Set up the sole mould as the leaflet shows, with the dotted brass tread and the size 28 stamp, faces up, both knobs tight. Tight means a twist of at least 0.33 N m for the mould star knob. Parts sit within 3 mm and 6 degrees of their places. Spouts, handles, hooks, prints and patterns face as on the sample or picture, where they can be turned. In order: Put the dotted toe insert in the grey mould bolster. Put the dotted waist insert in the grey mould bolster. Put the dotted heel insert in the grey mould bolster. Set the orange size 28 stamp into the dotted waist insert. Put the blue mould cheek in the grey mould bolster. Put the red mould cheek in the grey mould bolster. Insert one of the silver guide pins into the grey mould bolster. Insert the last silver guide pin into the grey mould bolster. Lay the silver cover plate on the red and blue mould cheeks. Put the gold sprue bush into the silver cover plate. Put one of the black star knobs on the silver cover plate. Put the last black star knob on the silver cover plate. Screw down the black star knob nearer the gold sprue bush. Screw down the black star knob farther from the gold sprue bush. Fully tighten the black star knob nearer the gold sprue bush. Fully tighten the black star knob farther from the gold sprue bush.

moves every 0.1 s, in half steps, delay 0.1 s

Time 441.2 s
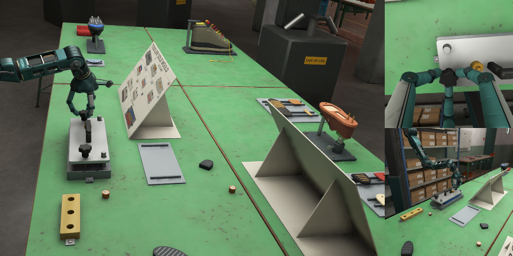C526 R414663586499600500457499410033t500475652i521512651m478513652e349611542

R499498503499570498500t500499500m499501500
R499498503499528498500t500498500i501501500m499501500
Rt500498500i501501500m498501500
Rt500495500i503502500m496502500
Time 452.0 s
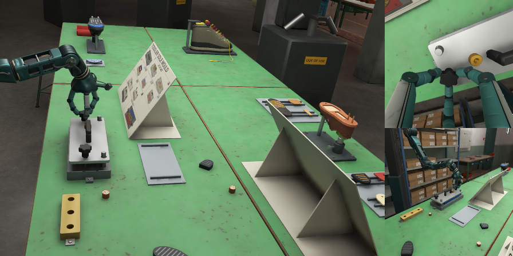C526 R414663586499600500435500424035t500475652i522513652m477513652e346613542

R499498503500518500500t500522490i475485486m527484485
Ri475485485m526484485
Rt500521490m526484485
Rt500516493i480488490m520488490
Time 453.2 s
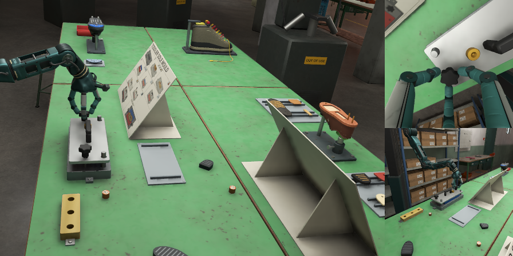C526 R414663587500600500425500434044t500470652i527515652m474515653e344614543

Ri502501500
R499500498500494500500t500499500
R499500498500456500500i499500500
R499502498498414501500
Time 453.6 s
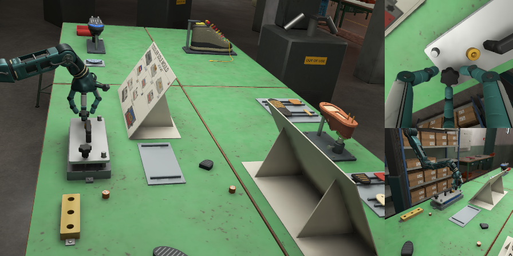C526 R414663587500600500426500433050t500467652i529517653m471517653e344614543

R502500499500392500500
R502500499500390500500
R503500501502390499500
R503500501500388500500
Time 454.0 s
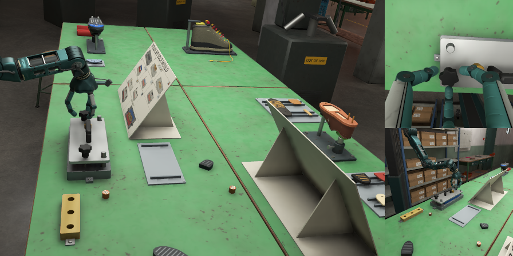C526 R414663586500600499498499400050t500467652i529517653m471517653e355608543

R502498499500388500500
R500498500501390502500
R501498502501398502500
R501500502500406500500
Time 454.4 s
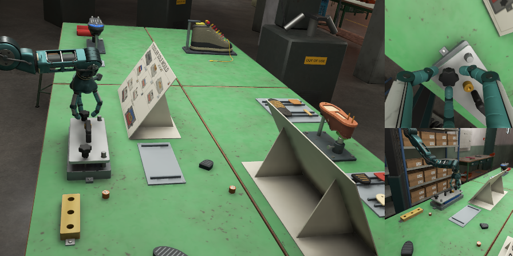C526 R414663586500600500564499423049t500467652i529517653m471517653e365598547

R498500501500432500500
R498498501500468500500
hold
Rt500501500m501499500
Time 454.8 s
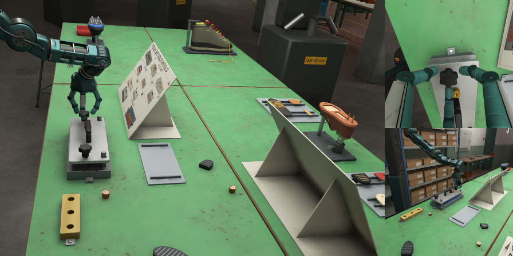C526 R414663587500600500593500463049t500467652i529517652m471517653e373586553

R499502498t500502499i497498499m504498499
Rt500508498i490494497m511494497
Rt500505500i496498500m505497500
Ri497498501m503498501
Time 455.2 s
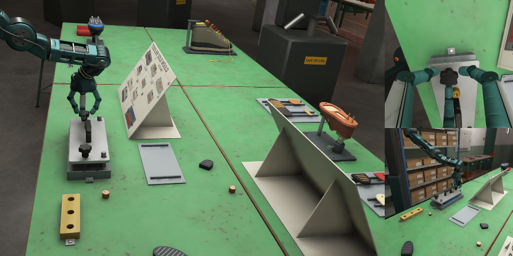C526 R414663586500600500593500463043t500469652i526515652m475515652e373586553

Rt500499501i500500501m501499500
Rt500508497i488493495m512493494
Rt500515493i479488489m521488488
Rt500517493i478487488m522487488
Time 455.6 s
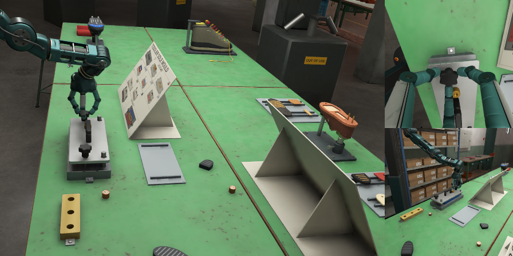C526 R414663586501600500593499463038t500472652i524514652m476514652e373586553

R501500502500522500500t500516493i478487488m522487488
R500498500500558500500t500518492i476486486m524486486
R498498501500584500500i477487487
R500498500500600500500
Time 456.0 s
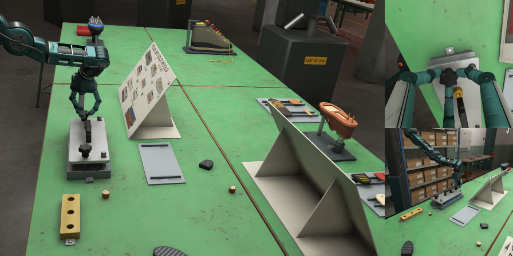C526 R414664586500600500584499446035t500474651i522513651m478513651e370591550

R498498501502598499500
R498498501502562499500
hold
hold
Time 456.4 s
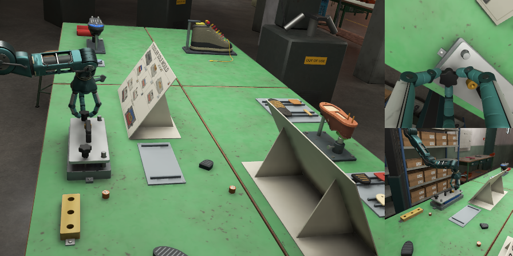C526 R414664586500600500537500407034t500474651i522513651m478513651e360604544

Rt500516493m523487488
Rt500508497i489494495m512493495
Rt500499500i500500501m501500500
Ri501500500m499500500
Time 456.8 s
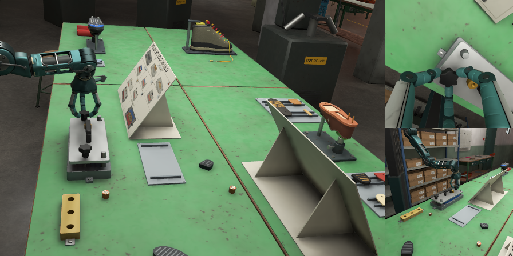C526 R414664586500600500536500407035t500474651i522513651m478513651e359604544

Rt500498500i501501500m499501500
Ri501501499m499501499
Rt500498500m498501500
Ri501501500
Rm499501500
R500500500500528500500
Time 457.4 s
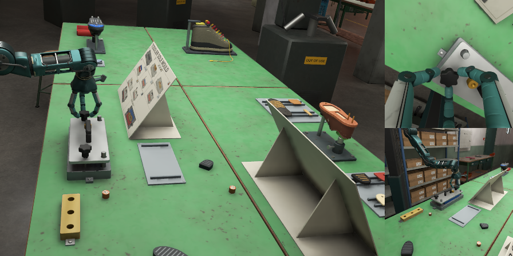C526 R414663587500600500536500407042t500470651i525514651m474515652e359604544

R500500500500572500500t500499500i502501500m498501500
R497500499500600500500t500498501
R497500499500608500500i503501501m498501501
R498500501500610500500t500498501
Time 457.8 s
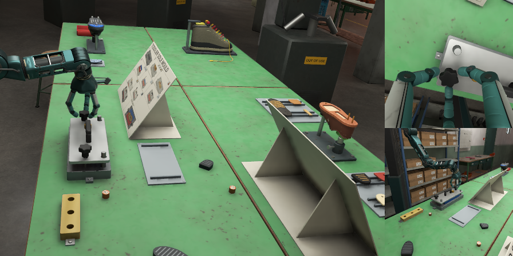C526 R414663586500600500493500400044t500470651i526515652m473516652e352609542

R499500503500610500500
R501500502502582499500t500499500
R501500502501538497500
hold
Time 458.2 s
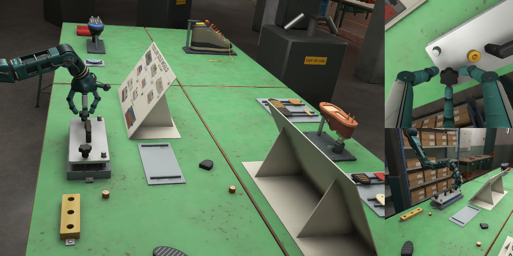C526 R414663587500600500428500431048t500468652i528516653m472516652e344614542

hold
hold
hold
hold
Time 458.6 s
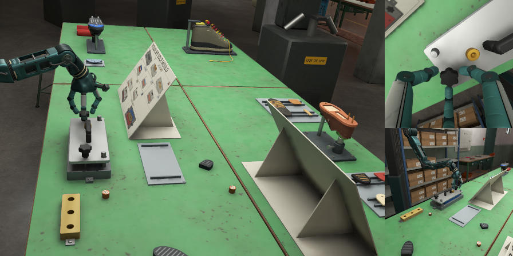C526 R414663587500600500425500434048t500467652i528516653m472516653e343614542

hold
R499500498
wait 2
Ri499500500
Rt500505500i496497500m504497500
hold
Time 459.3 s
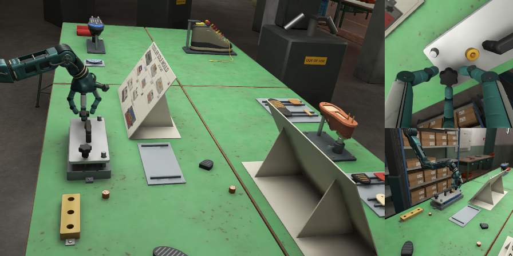C526 R414663586500600500425500434048t500467652i528516653m472516653e343614542

Ri496497500m504497500
Rt500505500i495497500m505497500
Rt500499500i499500500
Rt500501499i498499499m502499499
Rt500510496i487493494m512493494
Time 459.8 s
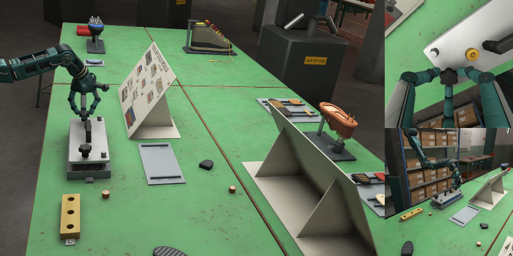C526 R414663586500600500425500434039t500471652i524514653m477514653e343614542

Rt500518493i478487489m521488489
Rt500516494i480488490m519489490
Ri481489491m518490491
R498498501498472501500
R498500501499428503500
